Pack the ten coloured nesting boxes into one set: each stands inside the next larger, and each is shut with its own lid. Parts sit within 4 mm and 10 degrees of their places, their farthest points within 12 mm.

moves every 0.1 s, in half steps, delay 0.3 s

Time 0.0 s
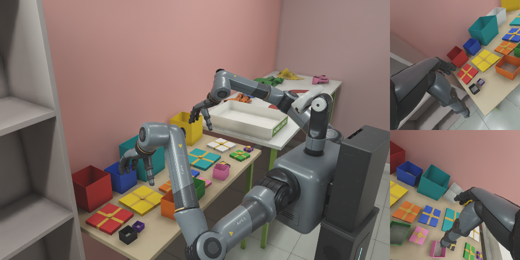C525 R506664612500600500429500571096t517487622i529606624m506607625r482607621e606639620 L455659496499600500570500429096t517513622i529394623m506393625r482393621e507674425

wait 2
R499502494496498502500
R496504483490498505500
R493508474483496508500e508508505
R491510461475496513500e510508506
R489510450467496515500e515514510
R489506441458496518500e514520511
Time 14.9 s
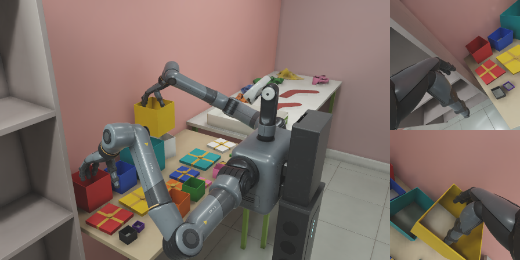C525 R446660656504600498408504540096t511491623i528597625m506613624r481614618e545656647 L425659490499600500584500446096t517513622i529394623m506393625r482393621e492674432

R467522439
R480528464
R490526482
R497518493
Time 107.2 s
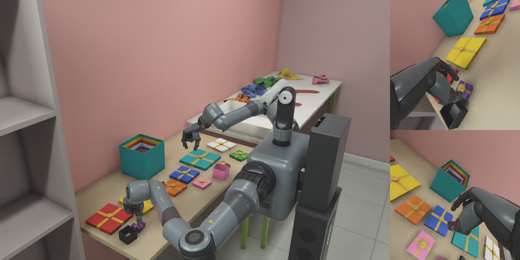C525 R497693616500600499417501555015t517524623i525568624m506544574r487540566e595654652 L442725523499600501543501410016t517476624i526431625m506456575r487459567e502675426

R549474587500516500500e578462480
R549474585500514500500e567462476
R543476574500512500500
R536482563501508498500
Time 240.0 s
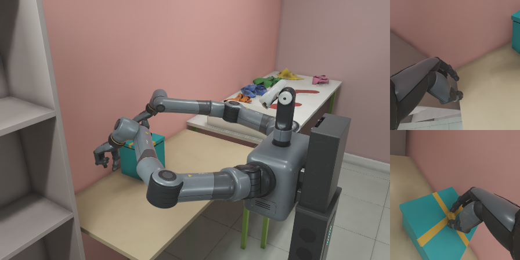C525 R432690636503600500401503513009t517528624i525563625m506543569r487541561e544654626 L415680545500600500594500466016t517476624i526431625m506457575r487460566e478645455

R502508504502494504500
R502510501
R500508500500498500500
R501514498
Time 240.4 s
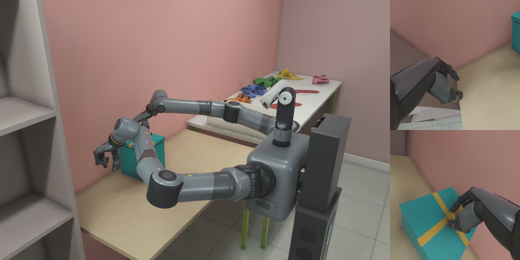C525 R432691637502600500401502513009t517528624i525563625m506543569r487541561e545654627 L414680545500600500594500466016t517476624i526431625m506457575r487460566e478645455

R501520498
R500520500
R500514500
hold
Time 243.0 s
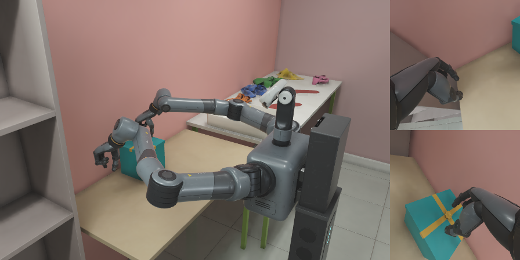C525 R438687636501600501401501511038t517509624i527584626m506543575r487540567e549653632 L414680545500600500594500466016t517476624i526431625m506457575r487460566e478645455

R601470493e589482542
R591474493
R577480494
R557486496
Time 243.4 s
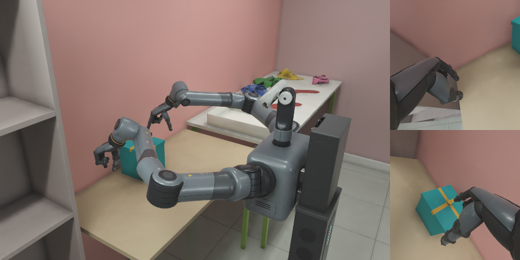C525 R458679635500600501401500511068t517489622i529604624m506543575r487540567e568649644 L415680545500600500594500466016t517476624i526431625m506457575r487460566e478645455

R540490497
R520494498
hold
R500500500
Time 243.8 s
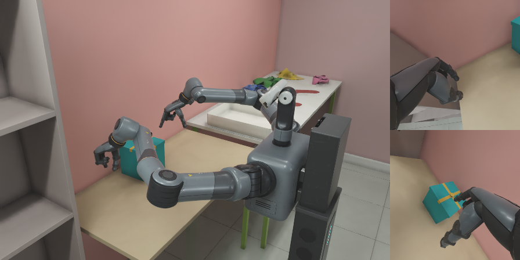C525 R473675634501600501401500511070t517487622i529604624m506543575r487540567e583647649 L415680545500600500594500466016t517476624i526431625m506457575r487460566e478645455

hold
hold
hold
hold
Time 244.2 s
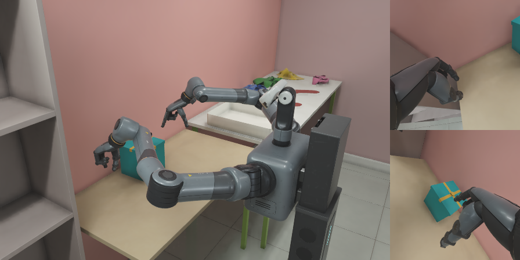C525 R475674633501600501401501511070t517487622i529604624m506543575r487540567e585646650 L414680545500600500594500466016t517476624i526431625m506457575r487460566e478645455

hold
hold
hold
hold
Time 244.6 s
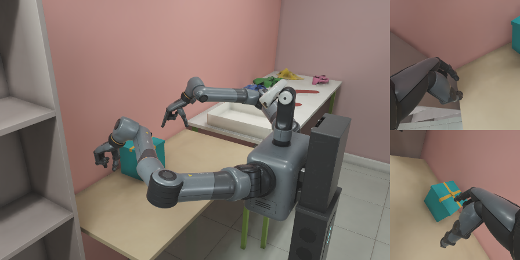C525 R475674633501600501401501511070t517487622i529604624m506543575r487540567e585646650 L415680545500600500594501466016t517476624i526431625m506457575r487460566e478645455

hold
hold
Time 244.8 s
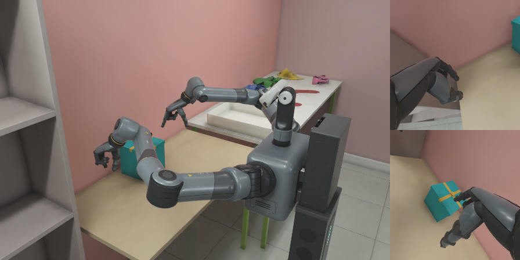C525 R475674633501600501401501511070t517487622i529604624m506543575r487540567e585646650 L415680545500600500594501466016t517476624i526431625m506457575r487460566e478645455

hold
hold
hold
hold
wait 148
done
